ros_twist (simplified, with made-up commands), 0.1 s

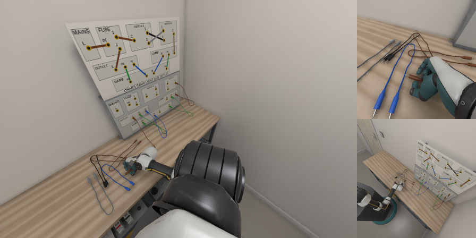R 435 -250 -3, 12 52 -85, 97 -24 -1, 11, tips 18 29 106, 18 66 108, 6 43 74, -10 40 66, -22 39 59. Base. Head -67 43. Camera 23 -81 750, 29 -67 -68, -92 -39 0

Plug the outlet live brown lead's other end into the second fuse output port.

twist: {linear: {x: 0.006, y: 0.004, z: -0.011}, angular: {x: 0.00, y: 0.00, z: 0.00}}
gripper: {position: 0.003}
thumb: {thumb_x: 0.000, thumb_y: 0.000, thumb_z: 0.000}
index: {index_x: 0.000, index_y: 0.000, index_z: 0.000}
middle: {middle_x: 0.000, middle_y: 0.000, middle_z: 0.000}
ring: {ring_x: 0.000, ring_y: 0.000, ring_z: 0.000}
little: {little_x: 0.000, little_y: 0.000, little_z: 0.000}
cmd_vel: {linear: {x: 0.000, y: 0.000}, angular: {z: 0.00}}
head: {pan: 0.00, tilt: 0.00}
